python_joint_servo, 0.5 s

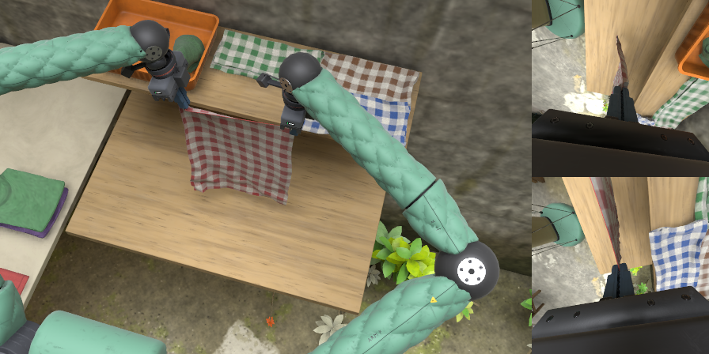R joints 117 43 -93 101 113 -101 -30, 733 -175 493, 0 1 -100, 100 0 0, 2. L joints 139 35 -123 101 137 -71 141, 730 98 493, 0 -27 -96, 100 1 0, 2. Torso joints 653. Base. Camera -19 -317 1705, 45 13 -89, 28 -96 1
right.servo_j([2.050, 0.744, -1.625, 1.762, 1.969, -1.756, -0.526])
right.gripper.move(0.002)
left.servo_j([2.421, 0.617, -2.144, 1.769, 2.387, -1.241, 2.460])
left.gripper.move(0.002)
torso.move(0.653)
base.move(0.000, 0.000, 0.000)

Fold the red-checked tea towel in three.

right.servo_j([2.049, 0.744, -1.624, 1.763, 1.969, -1.755, -0.527])
right.gripper.move(0.000)
left.servo_j([2.418, 0.617, -2.142, 1.769, 2.387, -1.244, 2.453])
left.gripper.move(0.001)
